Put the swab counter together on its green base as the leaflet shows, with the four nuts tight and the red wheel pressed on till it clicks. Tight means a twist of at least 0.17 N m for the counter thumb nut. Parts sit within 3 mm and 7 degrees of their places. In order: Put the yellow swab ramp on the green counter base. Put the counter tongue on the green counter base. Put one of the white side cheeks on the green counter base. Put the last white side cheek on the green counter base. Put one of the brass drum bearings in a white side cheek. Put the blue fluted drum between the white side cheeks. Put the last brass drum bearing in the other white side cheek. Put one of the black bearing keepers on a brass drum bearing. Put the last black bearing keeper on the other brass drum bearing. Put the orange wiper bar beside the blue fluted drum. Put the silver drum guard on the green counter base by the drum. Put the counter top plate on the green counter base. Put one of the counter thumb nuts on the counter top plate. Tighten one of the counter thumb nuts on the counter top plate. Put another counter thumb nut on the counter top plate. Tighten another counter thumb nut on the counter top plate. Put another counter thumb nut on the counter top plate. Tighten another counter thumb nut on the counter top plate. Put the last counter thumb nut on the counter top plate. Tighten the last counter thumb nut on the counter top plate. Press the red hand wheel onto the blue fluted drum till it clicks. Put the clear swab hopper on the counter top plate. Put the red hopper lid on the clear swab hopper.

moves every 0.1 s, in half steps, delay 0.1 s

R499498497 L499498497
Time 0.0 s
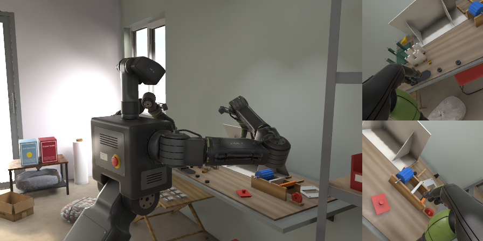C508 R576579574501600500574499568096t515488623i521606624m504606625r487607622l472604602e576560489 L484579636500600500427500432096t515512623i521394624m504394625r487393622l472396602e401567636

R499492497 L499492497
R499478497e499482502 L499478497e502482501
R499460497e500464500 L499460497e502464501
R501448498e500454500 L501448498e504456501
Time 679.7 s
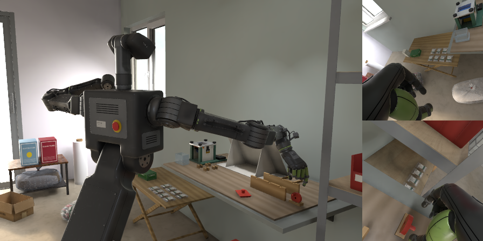C508 R630614574506599514551509415037t515511624i515583625m506543574r490540566l478539560e569554528 L419557661500600501475501403009t515471624i515436625m507456574r490460566l478461560e339531635

R501550504
R502554501
R500552500
R499544497
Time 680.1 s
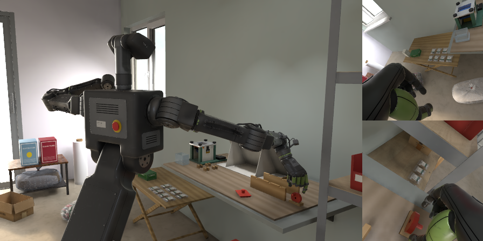C508 R631624574506599514551509415037t515511624i515583625m506543574r490540566l478539560e568559531 L419557661500600501475501403009t515471624i515436625m507456574r490460566l478461560e339531635

R498532499
R498520499500500500500
R498510499
hold
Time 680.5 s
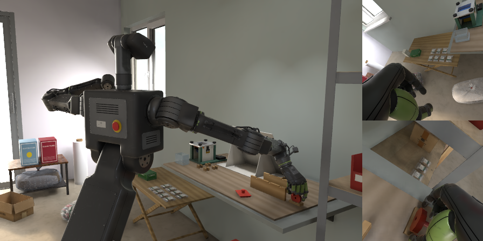C508 R631632575506599514551509415037t515511624i515583625m506543574r490540566l478539560e566562534 L419557661500600501475501403009t515471624i515436625m507456574r490460566l478461560e339531634

hold
Rt500506500i500495500
hold
Ri500495500
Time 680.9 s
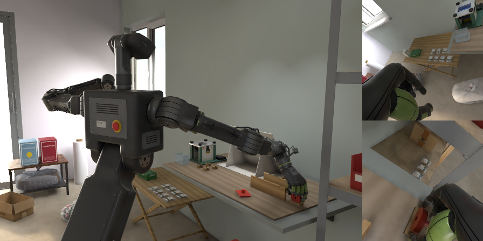C508 R631632574506599514551509415033t515514624i515580625m506543574r490540566l478539560e566562534 L419557661500600501475501403009t515471624i515436625m507456574r490460566l478461560e339531634

Rt500504500i500495500
Rt500499500i500495500
Rt500503500r500500499l501500499
Rt500509499i500492499m500500497r500500497l501500497
Rt501514498i501489498
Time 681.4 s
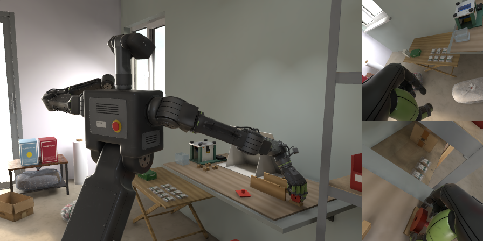C508 R631632574506599514551509415030t515516625i515576626m506543574r490540566l479539559e566562534 L419557661500600501475501403009t515471624i515436625m507456574r490460566l478461560e339531635

Rm500500497r500500497l501500497
Rt501515498i502486498m500500497r500500497l501500497
Ri501486498m500500497
Rt501514498m500500497r500500497l500500498
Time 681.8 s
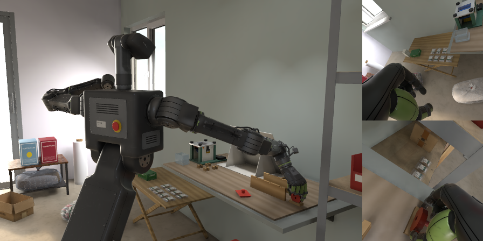C508 R631632574506599514551509415027t515518624i515576626m506544570r490540562l479539556e566562534 L419557661500600501475501403009t515471624i515436625m507456574r490460566l478461560e339531635

Rm500500497r500500497l500500498
hold
Rm500500497r500501497l500501498
R499496497
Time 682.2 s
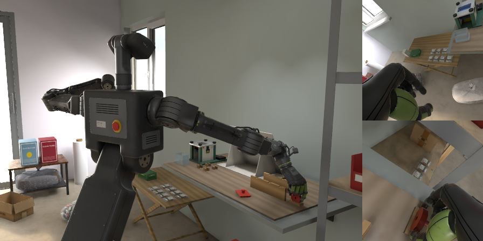C508 R631632574506599514551509415027t515518624i515576626m506544567r490540559l479539553e566562534 L419557661500600501475501403009t515471624i515436625m507456574r490460566l478461560e339531635

R499482497m500500497
R499468497
R500456500t500513498m500501498r500501499l500501499
R498450499500498500500
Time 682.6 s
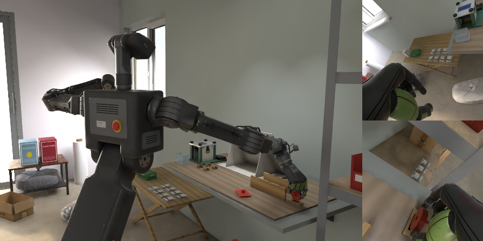C508 R631628574506599514551509415027t515518624i515576626m506544564r490541557l479540552e567561533 L419557661500600501475501403009t515471624i515436625m507456574r490460566l478461560e339531635

R494442498500494500500e513472477
R489438496500486500500r499502499l500501499
R481446493496468501500
R475454493496448501500
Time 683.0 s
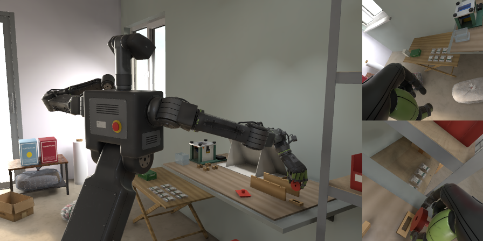C508 R629616574505599514558508419028t515518624i515576626m506545563r490542556l478542551e569556527 L419557661500600501475501403009t515471624i515436625m507456574r490460566l478461560e339531635

R469462491496440501500
R465462490496440501500
R461464490496440501500
R459466490496438499500
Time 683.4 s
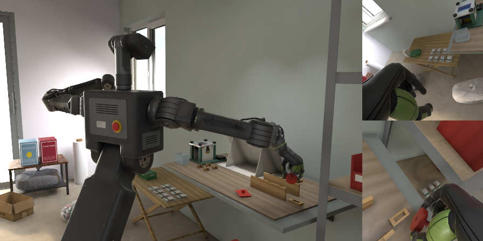C508 R622608572499599510587506451028t515518624i515576626m506545563r490543556l478542550e569550512 L419557661500600501475501403009t515471624i515436625m507456574r490460566l478461560e339531635

R457468489496438499500
R453470487497440497500
R449474488497440497500
R446478489497440497500
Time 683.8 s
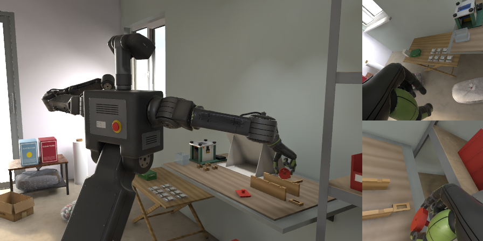C508 R613602570497600506600503494028t515518624i515576626m506545563r490543556l478542550e567544498 L419557661500600501475501403009t515471624i515436625m507456574r490460566l478461560e340531635

R445480489498440495500
R443480486498440495500
R442480485497440497500
R443480486497442497500
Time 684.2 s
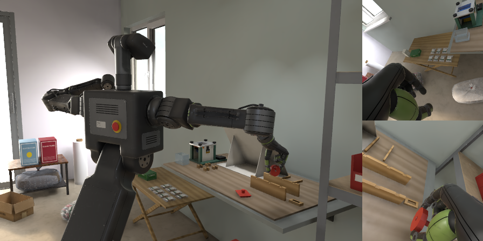C508 R601599567499600502592500538028t515518624i515576626m506545563r490543556l478542550e562536485 L419557661500600501475501403009t515471624i515436625m507456574r490460566l478461560e340531635

R453484489499452497500
R467488492499466497500
R482494496500482500500
hold
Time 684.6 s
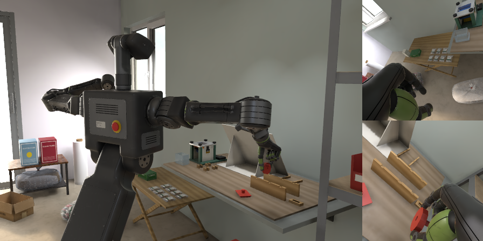C508 R592596565501600500576499565028t515518624i515576626m506545563r490543556l478542550e557529478 L419557661500600501475501403009t515471624i515436625m507456574r490460566l478461560e340531635

hold
hold
hold
hold
B500499502
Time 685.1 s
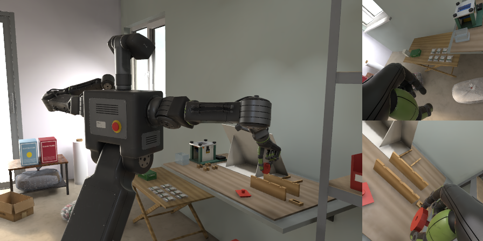C508 R592596565500600500575500566028t515518624i515576626m506545563r490543556l478542550e557528477 L419557661500600501475501403009t515471624i515436625m507456574r490460566l478461560e340531635

B502498507
B504496515
B506494523
B508492531
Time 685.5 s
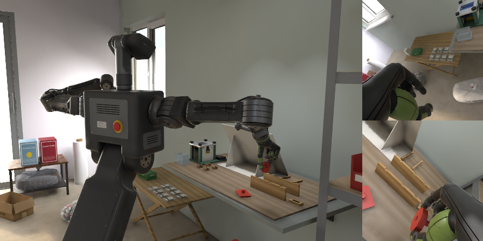C508 R593596570500600500574500568028t515518624i515576626m506545563r490543556l478542550e559528480 L417557660500600501478501402009t515471624i515436625m507456574r490460566l478461560e339531633

B510490539
B511488546
B513487552
B515486558
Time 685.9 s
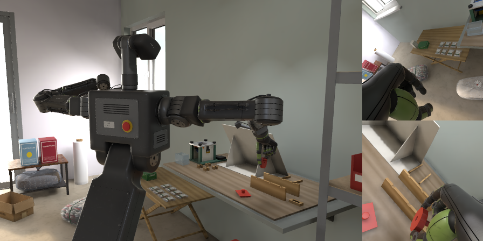C508 R595596590500600500565500576028t515518624i515576626m506545563r490543556l478542550e572528495 L410557658500600501490501400009t515471624i515436625m507456574r490460566l478461560e335531622

B516484564
B517483570
B519482574
B520481578
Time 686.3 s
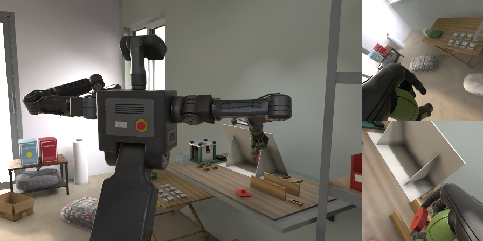C508 R593596621500600500549500587028t515518624i515576626m506545563r490543556l478542550e588528522 L398557652500600501510501400009t515471624i515436625m507456574r490460566l478461560e332531603

B521480580
B521480582
B522479584
B522479585
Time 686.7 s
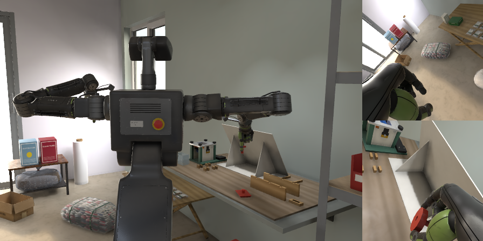C508 R583596659500600500526500597028t515518624i515576626m506545563r490543556l478542550e601528561 L386557642499600501533501406009t515471624i515436625m507456574r490460566l478461560e334531579

B522479584
B521480583
B521480582
B520481579
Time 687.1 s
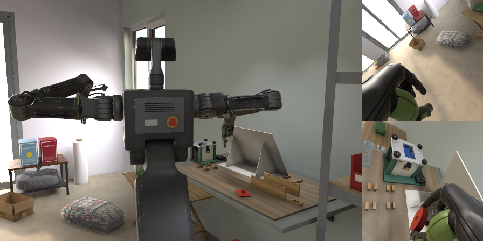C508 R563596694500600500501500600028t515518624i515576626m506545563r490543556l478542550e605528604 L377557628499600500556501417009t515471624i515436625m507456574r490460566l478461560e342531554

B520481576
B519482572
B517483567
B515485562
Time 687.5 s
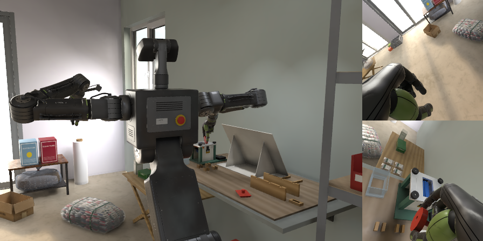C508 R538596720500600500479500598028t515518624i515576626m506545563r490543556l478542550e599528642 L371557615499600500573501432009t515471624i515436625m507456574r490460566l478461560e354531534

B514486556
B512488549
B511489542
B509491535
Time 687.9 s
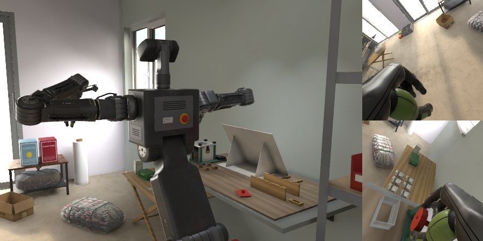C508 R517596735500600500464500593028t515518624i515576626m506545563r490543556l478542550e589528670 L369557604499600500583501444009t515471624i515436625m507456574r490460566l478461560e366531521

B507493528
B504495520
R499496496 B503497512
hold
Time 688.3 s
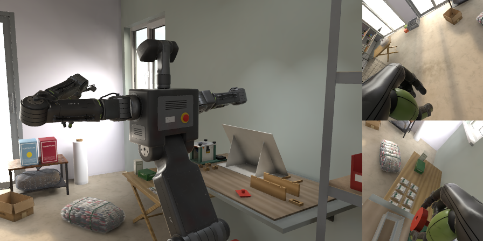C508 R506596741500600500457500590028t515518624i515576626m506545563r490543556l478542550e582528683 L368557600499600500587501451009t515471624i515436625m507456574r490460566l478461560e372531516

hold
hold
hold
hold
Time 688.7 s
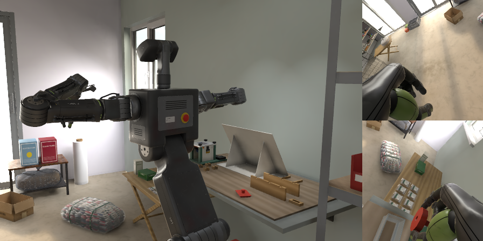C508 R505596741500600500456500590028t515518624i515576626m506545563r490543556l478542550e581528684 L368557599499600500587501451009t515471624i515436625m507456574r490460566l478461560e373531515

R499500515496486494500
R497502533490470488500
R493504549485458484500
R491506554483452483500
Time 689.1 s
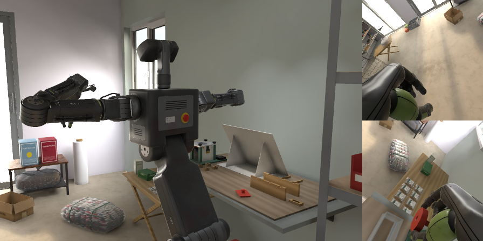C508 R505596745506600495444508583028t515518624i515576626m506545563r490543556l478542550e579531687 L368557599499600500587501451009t515471624i515436625m507456574r490460566l478461560e373531515

R491506554483448481500
R492506552482446479500
R495508549482444479500t499513498
R501512545481444481500
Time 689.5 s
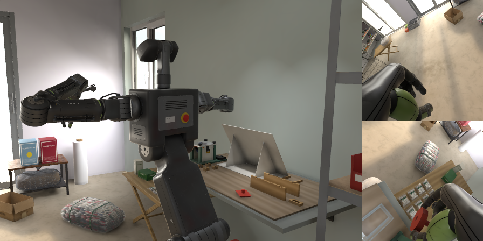C508 R504598757524596486420528553028t515518624i515576626m506545563r490543556l478542550e567541697 L368557599499600500587501451009t515471624i515436625m507456574r490460566l478461560e373531515

R506516543484446479500
R512518538487446476500
R521522535494446475500
R529526532501446473500
